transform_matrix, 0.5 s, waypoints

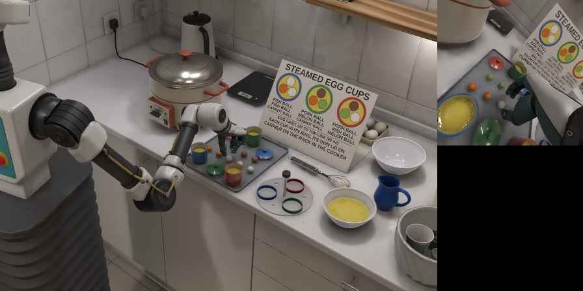R 511 -414 55, -1 0 -100, 96 -26 -1, 32, tips 15 23 124, 24 70 125, 6 70 125, -10 40 66, -21 39 60. Base. Camera -952 -1046 1236, 73 34 -59, 42 -91 0
matrix: 0.263 0.965 -0.007 0.511 0.965 -0.263 -0.005 -0.414 -0.006 -0.006 -1.000 0.055; gripper: 0.032; thumb: 0.015 0.023 0.124; index: 0.024 0.070 0.125; middle: 0.006 0.070 0.125; ring: -0.010 0.040 0.066; little: -0.021 0.039 0.060
base: 0.000 0.000 0.000

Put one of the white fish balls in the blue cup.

matrix: 0.263 0.965 -0.004 0.510 0.965 -0.263 -0.005 -0.414 -0.006 -0.003 -1.000 0.021; ring: -0.010 0.040 0.065
